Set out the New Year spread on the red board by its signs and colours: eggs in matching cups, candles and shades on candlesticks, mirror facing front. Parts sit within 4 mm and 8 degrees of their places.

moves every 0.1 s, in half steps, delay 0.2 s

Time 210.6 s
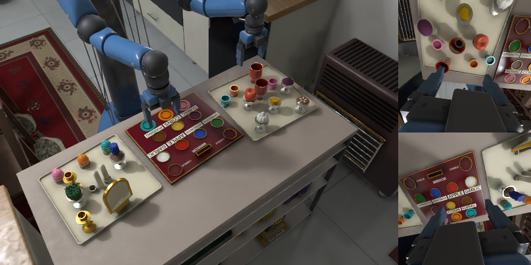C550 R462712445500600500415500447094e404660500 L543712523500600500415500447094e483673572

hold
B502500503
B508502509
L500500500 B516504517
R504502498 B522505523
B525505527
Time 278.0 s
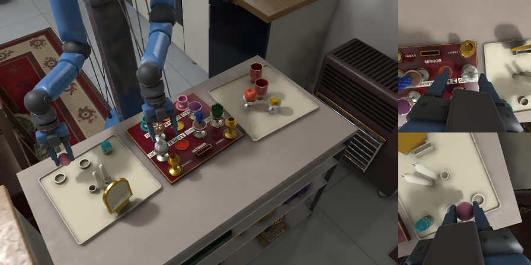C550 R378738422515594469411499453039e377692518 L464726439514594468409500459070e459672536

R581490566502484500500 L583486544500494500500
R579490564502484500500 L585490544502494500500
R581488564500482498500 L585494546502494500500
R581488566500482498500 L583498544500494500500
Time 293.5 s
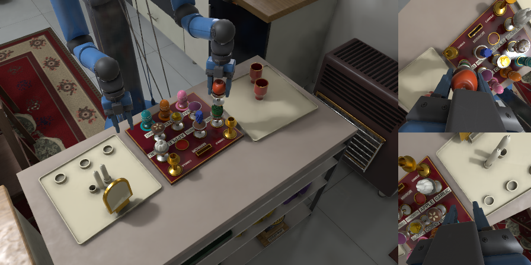C550 R425727445509596475403503478038e378693526 L507713474495598479403501524053e480683556

R465492431502530500500 L417496438500510502500
R465492431502530502500 L415502440500508500500
R465492431502530502500 L419510442500508500500
R463494431502530502500 L441544457500506500500
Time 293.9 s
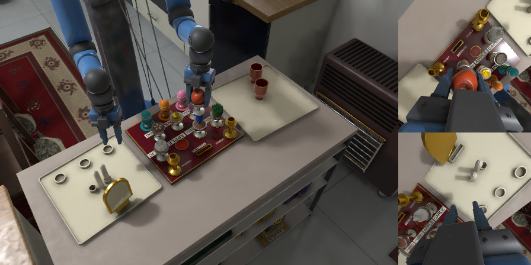C550 R418725429503597476400503501038e383692514 L489711460493598479405500531053e475679547

R465498433502528502500 L465578473498504500500
R469502439500526502500 L478592486498504502500
R473506447500524502500 L486590490
R481510462500518502500 L490572494
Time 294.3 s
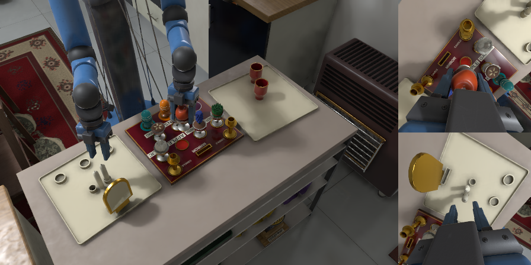C550 R410725414496598478403502523038e387689501 L477723451493598479406500535053e470676542

R487512474500512502500 L492552496
R492510486 L496532498
R496506494498502500500 L498516500
R498502498498502500500 L500504500
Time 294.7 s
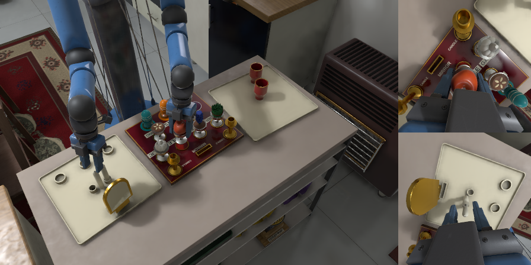C550 R406728406492598480406500535038e388686493 L474738450492597479407500536053e469676541

hold
hold
hold
hold
R500512502 L502508500500502500500
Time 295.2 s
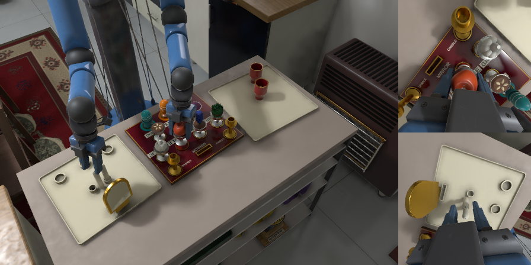C550 R405728405492597479407500536038e388686493 L474739449492597479407500536053e469676541

R498528502 L504516502
R500542502 L504518502
R500548500 L502516500
R500540500 L500512498
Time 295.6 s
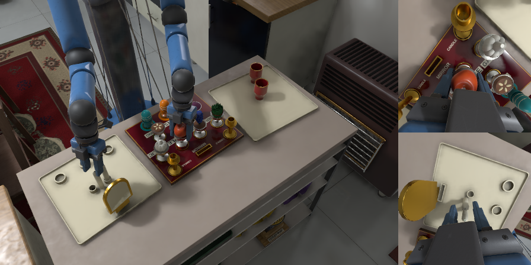C550 R405731405492597479407500536038e387686493 L475741450492597479407500537053e469675541

R500524500 L498510500
R500510500 L498506502
L500502502
hold
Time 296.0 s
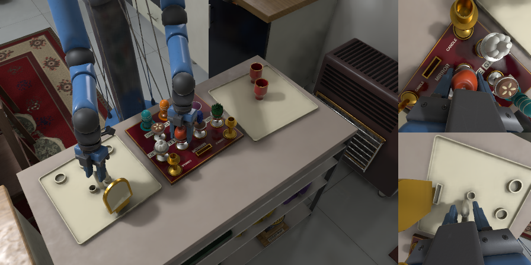C550 R405740405492597479407500536038e387686494 L475745449492597479407500537053e469675540

R500498502500500500471 L500500502500500498517
hold
R500500500
L500500500
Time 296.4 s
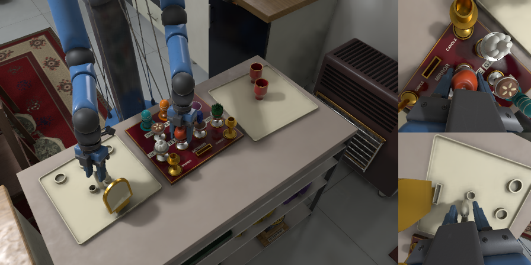C550 R405740406492597479407500536038e387686494 L475745449492597479407501537054e469675540

hold
hold
R500496500 L500498500
R500486500 L500488500
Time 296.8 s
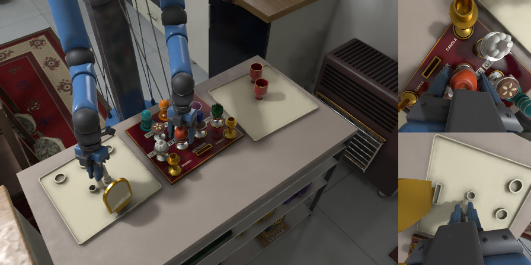C550 R405740405492597479407500536017e387686494 L475745450493597479407501537070e469675540

R500472500 L500476500
R500452502 L502458504
R500430500 L506442508500498500500
R500412500 L514430516500494500500
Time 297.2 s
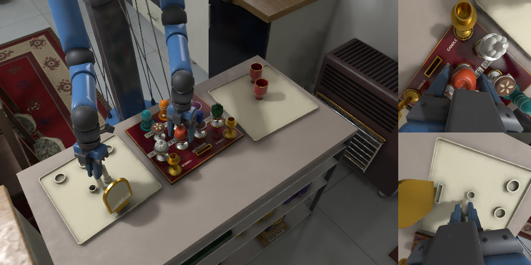C550 R405736405492597479407500536017e387686494 L475741450493597479407501537070e469675541

R504404504 L523424528500490500500
R526412515500494502500 L537432543500486498500
R554430525500490502500 L547448553498482498500
R575458535502486500500 L557474563498480498500
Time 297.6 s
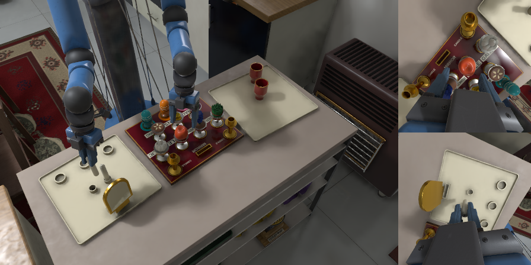C550 R406716406492597479407501536017e388685491 L479725454494597478405501531070e469678545

R589480542502482500500 L563496569498478498500
R593494544500482500500 L563506571496476496500
R595500546500482498500 L563508573496476496500
R593500546500482498500 L563508571496476498500
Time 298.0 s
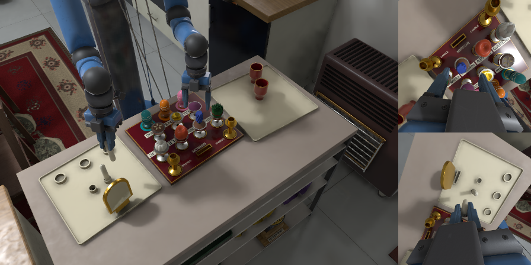C550 R424708414494597478403499524017e394684492 L492721469500597475401504516070e471684556

R591498546500482500500 L563508571496476498500
R593500546500482500500 L561508571496476498500
R595500546500482500500 L563508571496476498500
R593498544502482498500 L563508569494478496500
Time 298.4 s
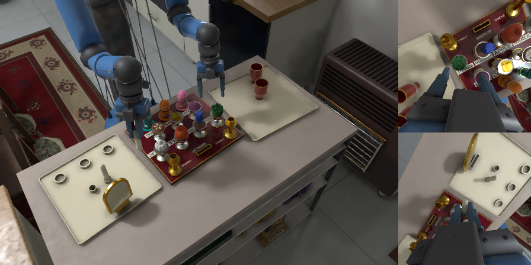C550 R445708425497597477401499510017e401684495 L505722485506596472400506497070e472689570

R593498544502482498500 L563508571494478496500
R593500546500480498500 L563506571494476498500
R593500546500480500500 L561506571494476500500
R593498546500482500500 L561508571492478498500
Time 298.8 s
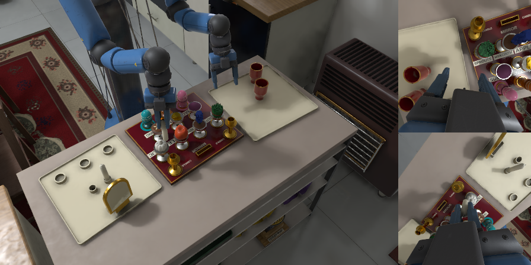C550 R466708435500597478400500496017e409682497 L519724501513594470403507479070e470691581

R593498546500482498500 L563508569492478498500
R593498544500482498500 L563506569492478498500
R593498544500482500500 L561506569492478498500
R593498546500482500500 L563506571492476500500
